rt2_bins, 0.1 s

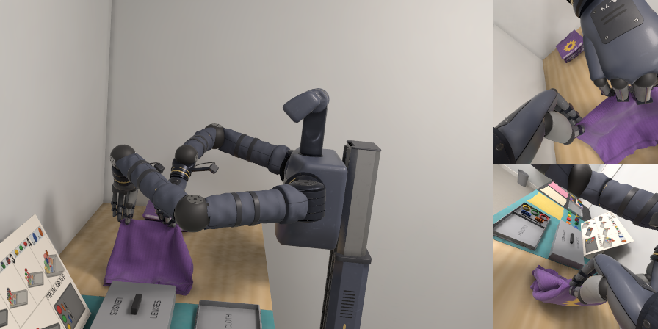R 450 97 981, 0 9 -100, 24 97 8, 0, tips 12 39 125, 18 51 126, 4 51 126, -13 47 122, -27 49 109. L 587 103 980, -1 14 -99, -10 99 14, 1, tips 15 -32 125, 19 -49 125, 3 -48 126, -12 -47 122, -28 -49 109. Base. Camera 228 1734 1536, 1 -98 -21, -100 -3 9

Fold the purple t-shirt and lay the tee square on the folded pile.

0 128 123 123 128 128 128 255 128 128 128 128 128 128 128 128 128 128 128 128 128 128 128 128 123 123 128 128 128 255 128 128 128 128 128 128 128 128 128 128 128 128 128 128 128 128 128 128
